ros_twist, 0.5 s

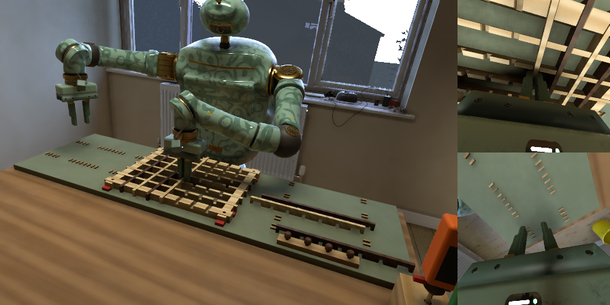R 480 -359 905, 0 0 -100, 93 -36 0, 30. L 515 51 815, 0 0 -100, 0 -100 0, 7. Base. Camera 1196 416 1231, -87 -30 -39, -36 93 8

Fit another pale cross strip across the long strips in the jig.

right_twist: {linear: {x: 0.000, y: 0.000, z: 0.000}, angular: {x: 0.00, y: 0.00, z: 0.00}}
right_gripper: {position: 0.030}
left_twist: {linear: {x: 0.000, y: 0.000, z: -0.010}, angular: {x: 0.00, y: 0.00, z: 0.00}}
left_gripper: {position: 0.000}
cmd_vel: {linear: {x: 0.000, y: 0.000}, angular: {z: 0.000}}
